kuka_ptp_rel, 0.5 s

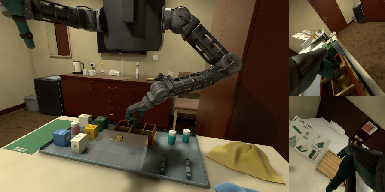R joints 90 33 -83 94 -122 79 -118, 629 -92 1213, 0 0 -100, 100 0 0, 96, tips 15 -12 123, 21 106 124, 4 106 125, -13 107 122. L joints 14 53 -67 120 58 -40 -41, 242 74 855, 2 -8 -100, 3 100 -8, 0, tips 13 -40 124, 23 -54 125, 5 -53 125, -10 -43 56. Torso joints 490. Camera 862 239 1204, -94 -18 -30, -20 98 4

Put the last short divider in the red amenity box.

L: PTP_REL {A1 -0.10, A2 -0.56, A3 -0.32, A4 -1.26, A5 0.21, A6 0.60, A7 -0.84}
L: SET_thumb({thumb_x -1.1, thumb_y 4.3, thumb_z 2.1})
L: SET_index({index_x -0.1, index_y -1.6, index_z 1.6})
L: SET_middle({middle_x 0.7, middle_y -1.8, middle_z 1.8})
